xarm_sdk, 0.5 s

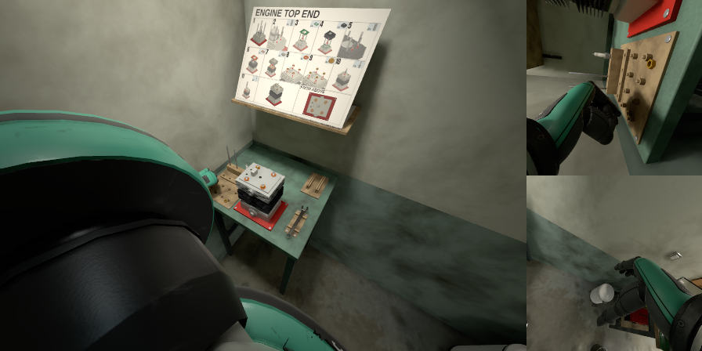R 378 -440 493, 0 0 -100, 100 0 0, 96, tips 15 -12 123, 21 106 124, 4 106 125, -13 107 122, -28 104 102. L 296 615 36, 29 60 -74, -95 24 -17, 0, tips 21 -44 80, 18 -47 124, 6 -44 74, -10 -40 67, -23 -39 60. Base. Head 43 45. Camera 64 55 641, 51 48 -71, 68 -73 -1
right.set_servo_cartesian([378.0, -439.9, 492.9, -180.0, 0.0, 90.0])
right.set_gripper_position(850)
right.move_thumb(14.9, -12.0, 123.1)
right.move_index(21.1, 105.6, 124.2)
right.move_middle(3.9, 106.3, 125.3)
right.move_ring(-12.6, 106.7, 121.6)
right.move_little(-28.2, 104.4, 102.2)
left.set_servo_cartesian([296.2, 615.3, 36.1, -167.0, 40.3, -95.7])
left.set_gripper_position(0)
left.move_thumb(20.6, -43.6, 80.4)
left.move_index(17.7, -47.2, 124.4)
left.move_middle(6.2, -43.6, 74.4)
left.move_ring(-10.2, -40.3, 66.5)
left.move_little(-22.6, -38.6, 59.7)
base.move(0.0, 0.0, 0.0)
head.move(43.0, 44.9)

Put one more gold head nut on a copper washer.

right.set_servo_cartesian([377.7, -439.8, 493.1, -180.0, 0.0, 90.0])
left.set_servo_cartesian([296.0, 615.6, 31.4, -167.0, 40.5, -95.8])
left.move_thumb(20.6, -43.7, 80.4)
left.move_index(17.3, -48.1, 124.3)
left.move_middle(6.2, -43.6, 74.3)
left.move_ring(-10.2, -40.3, 66.4)
left.move_little(-22.7, -39.2, 59.6)
